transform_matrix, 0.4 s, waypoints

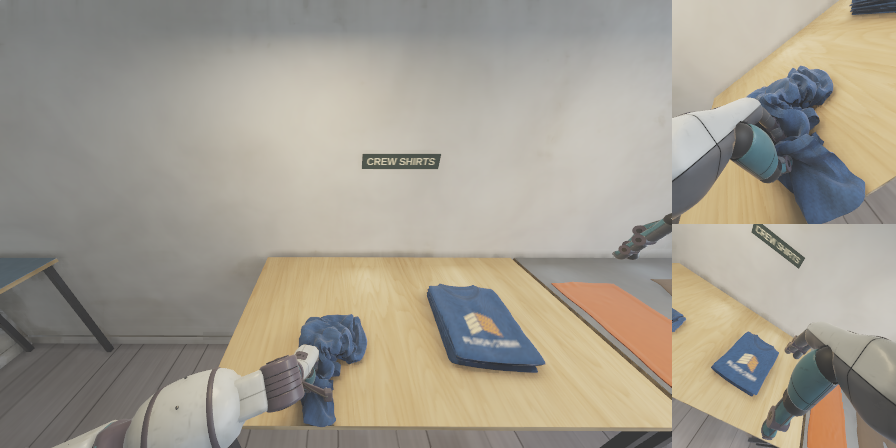R 439 -600 501, 0 0 -100, 100 0 0, 119, tips 21 -14 152, 30 130 154, 6 130 155. L 505 81 30, 0 -1 -100, -99 10 0, 11, tips 22 -46 151, 29 -75 153, 6 -80 153. Base. Head 0 28. Camera 130 0 769, 88 0 -47, 0 -100 0
right matrix: 0.000 1.000 0.000 0.439 1.000 0.000 0.003 -0.600 0.003 0.000 -1.000 0.501; gripper: 0.119; thumb: 0.021 -0.014 0.152; index: 0.030 0.130 0.154; middle: 0.006 0.130 0.155
left matrix: -0.100 -0.995 0.002 0.505 -0.995 0.100 -0.008 0.081 0.008 -0.003 -1.000 0.030; gripper: 0.011; thumb: 0.022 -0.046 0.151; index: 0.029 -0.075 0.153; middle: 0.006 -0.080 0.153
base: 0.000 0.000 0.000
head: 0.000 0.490

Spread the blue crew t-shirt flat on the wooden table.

right matrix: 0.000 1.000 0.000 0.440 1.000 0.000 0.003 -0.600 0.003 0.000 -1.000 0.501
left matrix: -0.100 -0.995 -0.003 0.504 -0.995 0.100 -0.008 0.081 0.008 0.003 -1.000 0.027; gripper: 0.000; thumb: 0.024 -0.066 0.145; index: 0.030 -0.061 0.149; middle: 0.006 -0.071 0.151
head: 0.000 0.489
